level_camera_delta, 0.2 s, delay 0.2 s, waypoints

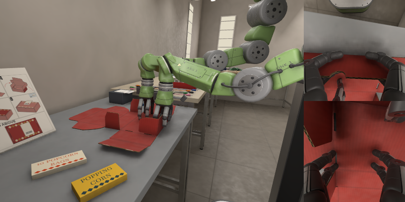R -22 283 812, -2 100 0, -20 -1 -98, 84, tips 18 -50 147, 18 50 146, -18 50 147, -18 -49 146. L 54 280 690, -3 100 1, -30 0 -95, 45, tips 18 30 131, 18 -31 131, -18 -30 131, -18 29 131. Base. Camera 300, 1 25 97, 100 -2 0

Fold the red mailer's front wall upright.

R508518499500500497506t499501500i500506501m500500500r500497501 L500532498495492487499t500500500i500501500m500501500r500500500 B500500500
